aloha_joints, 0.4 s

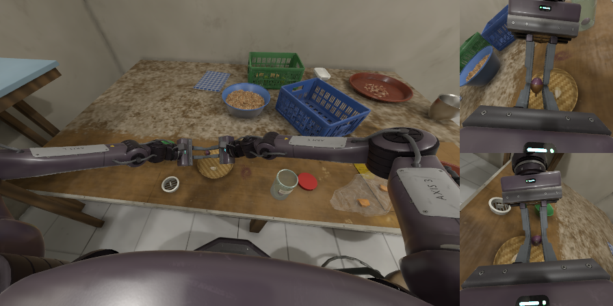R joints 82 23 -114 87 -6 6 -140, 538 133 133, 22 82 -53, 84 12 53, 22. L joints 89 63 -126 102 0 13 -148, 542 157 121, 45 -72 -54, -84 -13 -53, 24. Torso joints 364. Base. Head 5 52. Camera 129 8 668, 61 5 -79, 9 -100 0
[1.548, 1.105, -2.199, 1.786, 0.008, 0.231, -2.576, 0.22, 1.430, 0.393, -1.983, 1.512, -0.102, 0.105, -2.439, 0.20, 0.364, 0.000, 0.000, 0.000, 0.088, 0.906]

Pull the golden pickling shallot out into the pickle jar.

[1.548, 1.104, -2.198, 1.787, 0.009, 0.233, -2.577, 0.16, 1.429, 0.389, -1.984, 1.505, -0.102, 0.114, -2.441, 0.16, 0.364, 0.000, 0.000, 0.000, 0.087, 0.907]
